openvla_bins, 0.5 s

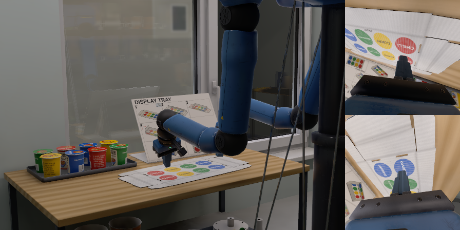R 196 159 2044, -24 94 23, 53 32 -78, 0. L -22 182 1883, -2 74 67, -88 31 -36, 0. Base. Camera 1357, -2 -99 -16

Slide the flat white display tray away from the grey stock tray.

127 158 131 128 128 128 1 126 158 133 128 128 128 0 128 128 128
